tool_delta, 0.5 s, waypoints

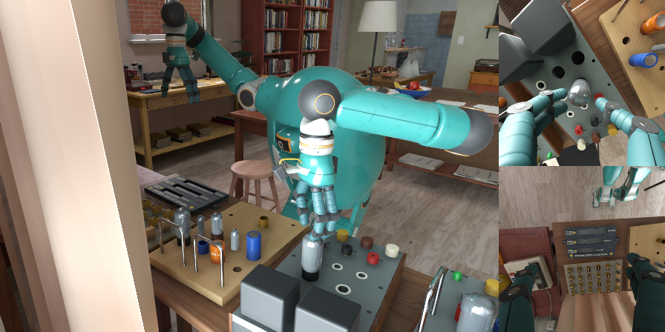R -218 199 1118, 0 100 0, 75 0 -66, 126, tips 0 -75 146, 12 74 147, -12 74 147. L 120 348 592, 1 100 -6, -32 5 95, 41, tips 0 29 144, 12 -29 146, -12 -29 146. Base. Camera 520, 0 36 93, 100 -1 0

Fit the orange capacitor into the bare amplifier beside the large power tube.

R500500500 L593599512500495434503t500502501i500499500m500499501
